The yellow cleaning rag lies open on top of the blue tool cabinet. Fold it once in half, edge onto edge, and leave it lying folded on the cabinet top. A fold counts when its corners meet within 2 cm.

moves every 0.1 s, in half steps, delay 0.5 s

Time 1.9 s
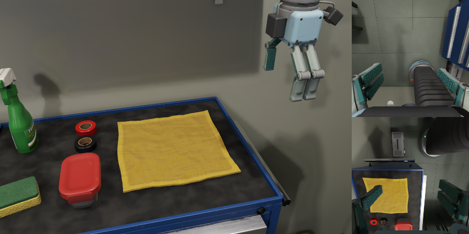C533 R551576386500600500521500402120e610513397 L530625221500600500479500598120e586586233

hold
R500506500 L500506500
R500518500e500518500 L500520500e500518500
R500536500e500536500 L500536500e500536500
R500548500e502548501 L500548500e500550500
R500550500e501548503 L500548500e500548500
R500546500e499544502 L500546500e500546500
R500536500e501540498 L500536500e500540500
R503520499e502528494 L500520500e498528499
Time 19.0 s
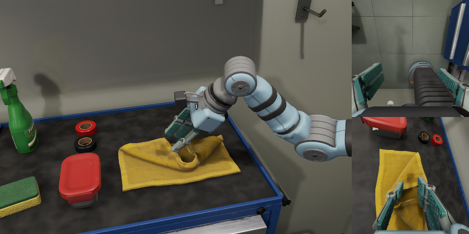C533 R498618400447582521491470595034e576610386 L530640221500600500479500598120e586601233

R481512546479506513500
R489508528490504509500
hold
hold
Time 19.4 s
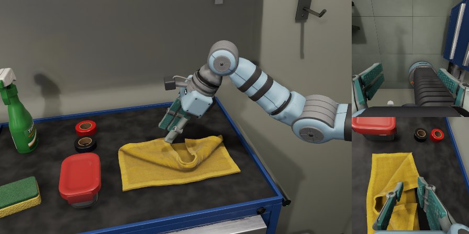C533 R493619410449586505491489599034e573600390 L530640221500600500479500598120e586601233

R500500500502502501500
R500500500
hold
R500504500
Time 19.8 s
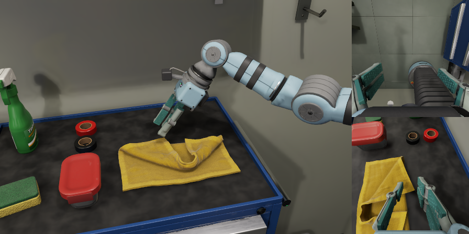C533 R490621418444583494493503600034e573589392 L530639221500600500479500598120e586601233

R500520500
R499538502498498499500
R497536501
R500522500
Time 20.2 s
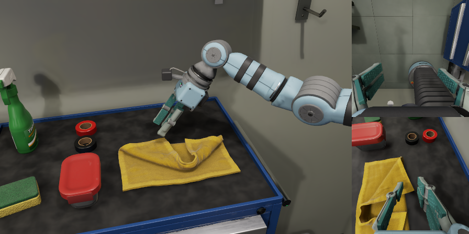C533 R490621418444583495494502600034e573590392 L530640221500600500479500598120e586601233

R502510496
R500502494500500500493
R499498491503500499500
R501498492504500500491
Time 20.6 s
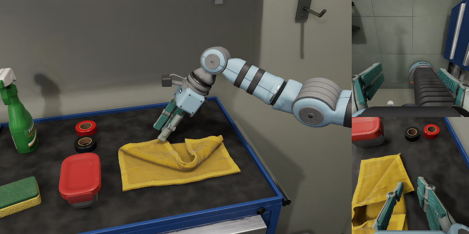C533 R489627418444583494494503600034e573591392 L530640221500600500479500598120e586601233

R500500500508500501500
R500500506513500501494
R498498504513500501500
R500498496513500501495
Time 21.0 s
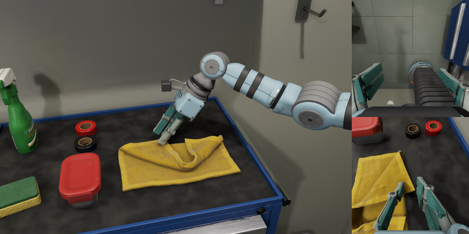C533 R489629417444583494494503600027e573593392 L530640221500600500479500598120e586601233

R501500492511500500500
R501502492506500500500
R500502494502500501497
hold
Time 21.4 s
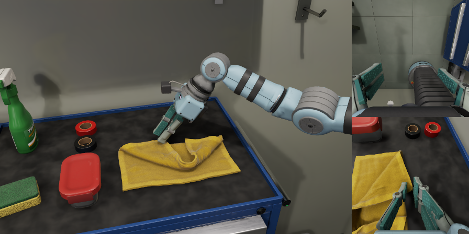C533 R489629417444583500494496600015e574596392 L530640221500600500479500598120e586601233

R500500500500500500506
R500498500500500500495
hold
hold
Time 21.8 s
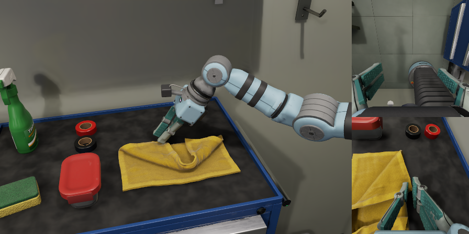C533 R489629416444582506494489599007e575600392 L530640221500600500479500598120e586601233

R500500500
hold
hold
R500498500
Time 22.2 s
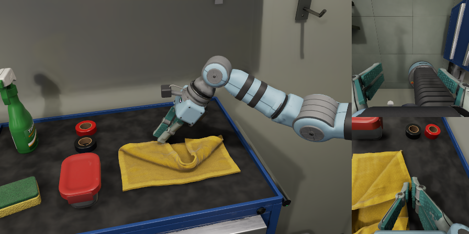C533 R489629416444582506494489599000e575600391 L530640221500600500479500598120e586601233

R500486496
R499476491
R500480494
hold
R500498500
hold
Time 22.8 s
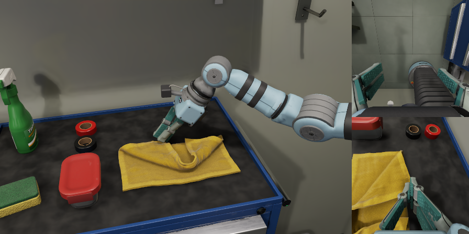C533 R489629416444582506494489599000e575600391 L530640221500600500479500598120e586601233

R497498501500500500522
R487494499497500503500
R477492499493500506540
R481496503495500507500
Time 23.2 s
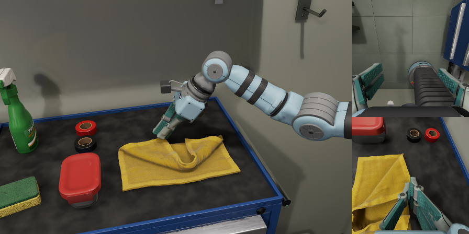C533 R489625415444582506494489599000e574599391 L530640221500600500479500598120e586601233

R492500508
R500506506
R501510503500500500500
R500518500
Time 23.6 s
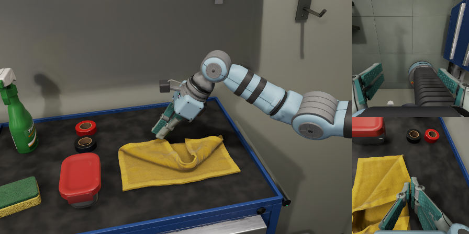C533 R488625415443582505494490599009e573597390 L530640221500600500479500598120e586601233

R500522500
R500516506
R500508515500500500494
R501506513
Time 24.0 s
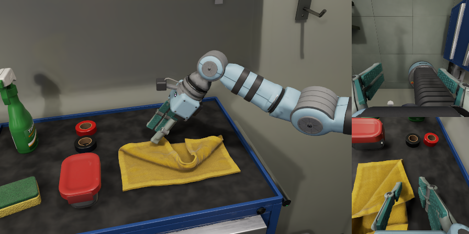C533 R485625416441581503494492600040e572594390 L530640221500600500479500598120e586601233

R501508509
R499510508
R500512506
R501510503
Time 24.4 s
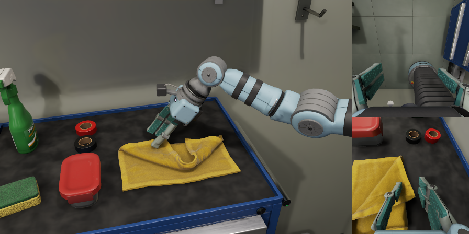C533 R485629416441581503494492600040e572596390 L530640221500600500479500598120e586601233

R501510498503500499493
R500510496504500500500
R499510493507500499490
R499510493512500498494
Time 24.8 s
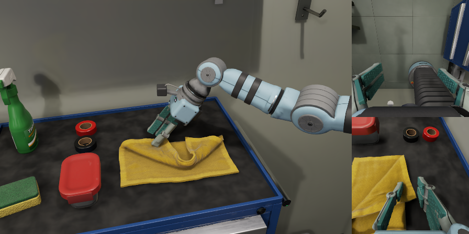C533 R485630418441581502494493600034e572593390 L530640221500600500479500598120e586601233

R499510493515500500492
R499510491518500499500
R499510493516500498495
R499512493513500499500
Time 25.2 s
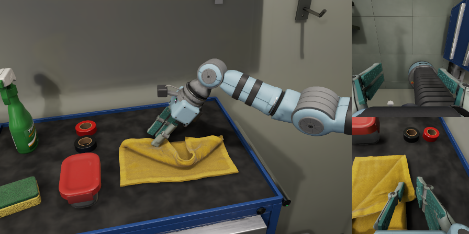C533 R485630418440580503494491599027e573596390 L531640220500600500479500598120e586601233

R499510493509500499495
R500512496504500500495
R498510499
hold
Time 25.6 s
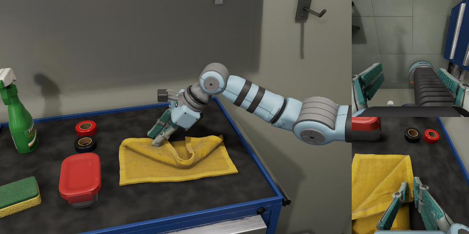C533 R485630416440579511494482598015e574601389 L531640220500600500479500598120e586601233

hold
hold
hold
hold
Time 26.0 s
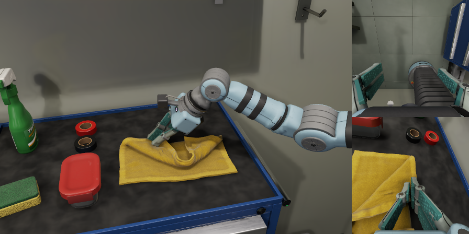C533 R485631415439578517494475597002e575605388 L530639221500600500479500598120e586601233

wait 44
R499506497
R499494491
R497482486
R498482488
hold
hold
R501500498
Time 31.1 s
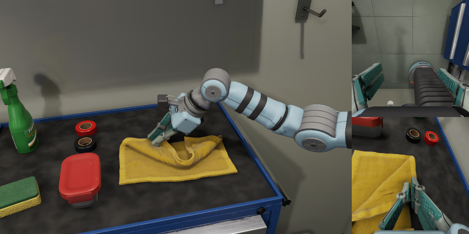C533 R485631415439578517494474597002e575605388 L531639220500600500479500598120e586601233

R499498497
R496482494
R495466487
R489460474
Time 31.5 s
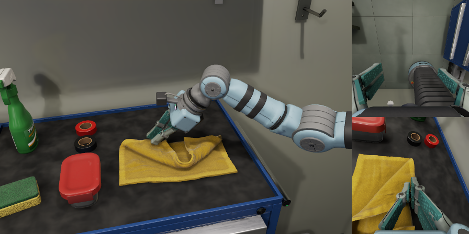C533 R485628413440578517494475597002e574604388 L530640221500600500479500598120e586601233

R481464462
R473472450
R470480442
R468488437499500502500
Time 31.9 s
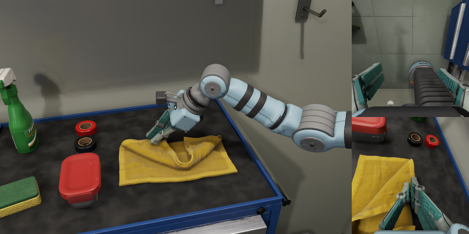C533 R485627412440578517494475597002e573604387 L530640221500600500479500598120e586601233

R467496434
R468506437499498502500
R471514440
R474524448
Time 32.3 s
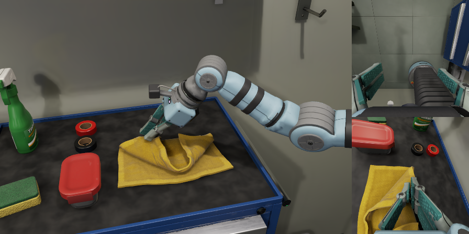C533 R481619405440578517494475597002e568599381 L530639221500600500479500598120e586601233

R477532456500500504500
R484538470
R491540481502500501500
R495526491
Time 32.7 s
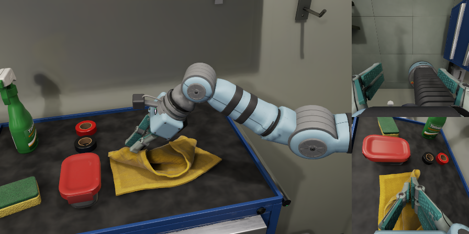C533 R474618391440578516494475597002e564595371 L530640221500600500479500598120e586601233

hold
hold
hold
R497492507499498502500
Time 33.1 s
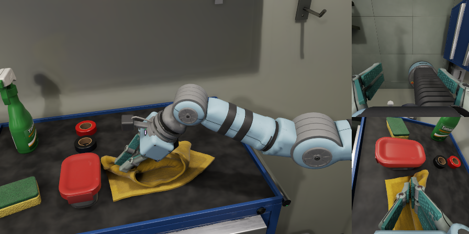C533 R469625382438577517494475597002e562595365 L530640221500600500479500598120e586601233

R494484515500498504500
R497480529
R499484543501500503500
R506488554
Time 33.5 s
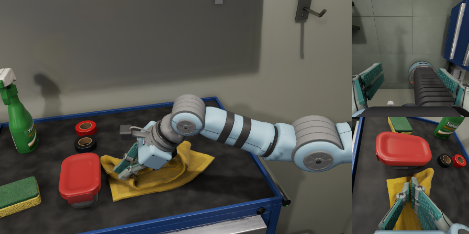C533 R468628381439577517494474596002e562596364 L530640221500600500479500598120e586601233

R510492565
R516500567500502500500
R518506566
R520510560501502498500
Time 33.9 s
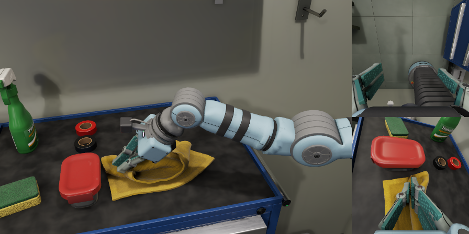C533 R468625385437576517494474596002e562594365 L530640221500600500479500598120e586601233

R522514552502502496500
R519516538500502496500
R517518527500500496500
R512512514500500496500
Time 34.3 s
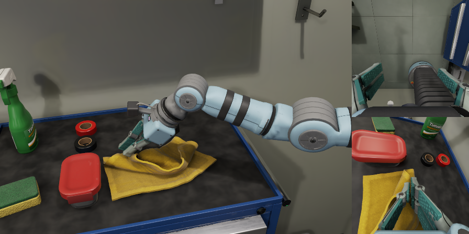C533 R470624399437576517495474596002e563591372 L530640221500600500479500598120e586601233

hold
hold
hold
hold
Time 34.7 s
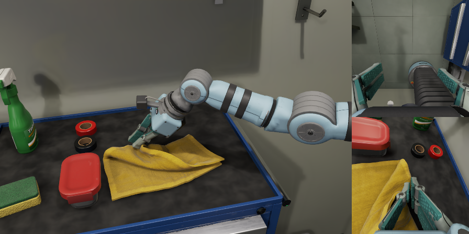C533 R474627409439577517495474596002e565591378 L530640221500600500479500598120e586601233

R500500504501500503514
R501502509503500503526
R499502513503502503500
R501498513503502503518
